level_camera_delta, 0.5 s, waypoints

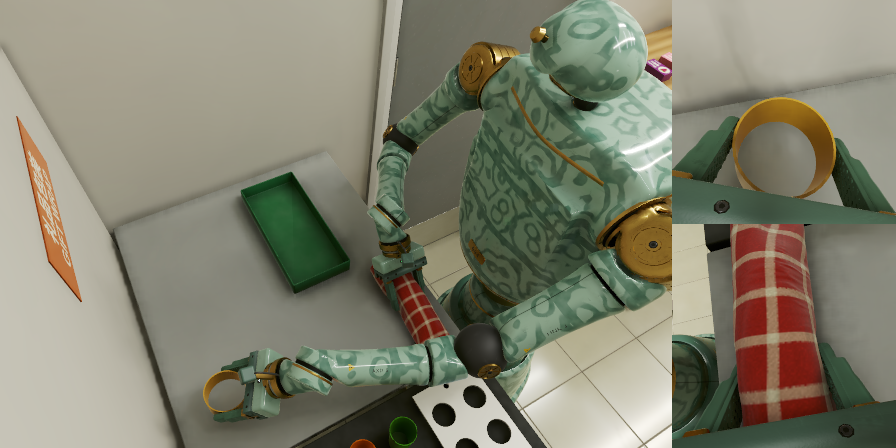R 177 1004 565, 26 81 -52, -89 -1 -46, 60. L -198 946 327, -82 57 1, 1 0 100, 80. Base. Camera 1026, 1 79 61, 100 -1 0

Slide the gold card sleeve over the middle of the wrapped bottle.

R454427492491512524490 L520478500537490492498 B500500500
